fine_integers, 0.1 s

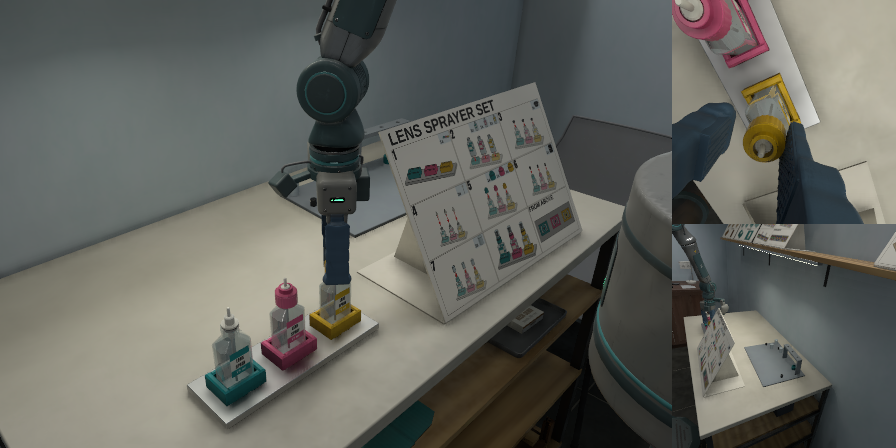R 467 241 113, 0 0 -100, 74 -67 0, 37. Base. Camera 2 714 532, 61 -63 -48, -72 -70 -1
46667,24120,11261,28726,12654,25,3746,0,0,0

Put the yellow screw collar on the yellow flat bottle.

46699,24139,11222,28610,12903,4,4287,20,-4,1
